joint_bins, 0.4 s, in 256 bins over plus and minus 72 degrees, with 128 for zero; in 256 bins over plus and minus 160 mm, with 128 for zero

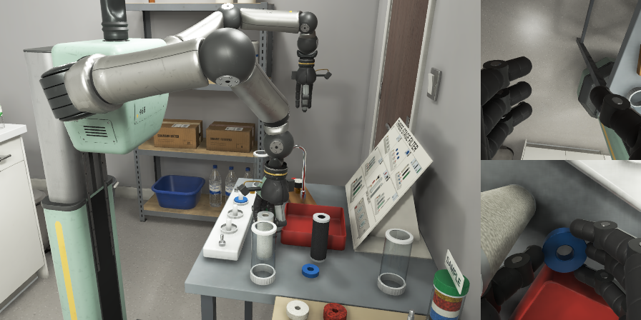R joints 107 11 -125 102 -58 13 53, 473 -55 901, -5 -4 -100, -58 81 0, 34, tips 0 -23 144, 23 17 146, 0 29 148, -23 19 145. L joints 139 55 -147 75 -83 29 -165, 524 548 1102, 0 -1 -100, 11 -99 1, 52, tips 0 36 145, 23 -33 147, 0 -34 146, -23 -34 146. Torso joints 762. Base. Camera 572 -973 1429, -18 92 -34, 98 19 0

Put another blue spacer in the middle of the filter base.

141 131 138 136 120 140 140 40 128 127 128 128 128 128 128 126 127 128 128 128 128 128 128 128 128 128 128 105 128 128 128 128 128 128 128 128 128 128 128 128 128 128 128 128
